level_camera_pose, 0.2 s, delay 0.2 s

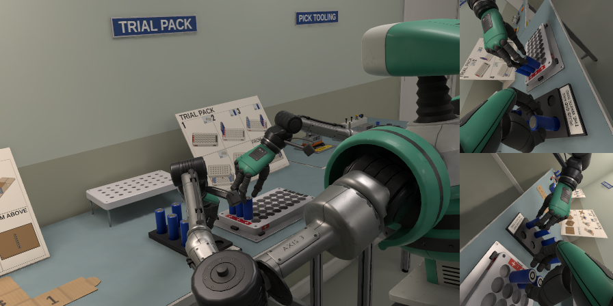R 24 434 1105, -23 95 23, -77 -3 -64, 29, tips 15 26 124, 24 69 125, 6 70 125, -10 43 56, -22 42 51. L -98 461 957, -29 95 14, -41 1 -91, 19, tips 15 -31 123, 24 -65 125, 6 -65 125, -10 -40 63, -21 -39 57. Base. Camera 529, -2 27 96, 100 6 0
R506608526477595523423497436029t500500500i500500500m500500500r500500500l500500500 L475615489471595514459501409019t500500500i500500500m500500500r500500500l500500500 B500500500

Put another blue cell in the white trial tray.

R509594529468595498417470453034t500496500i500502500m500501500r500498506l501498506 L476599490474596514460502408004t502484495i499508497m500508497r500499495l500500496
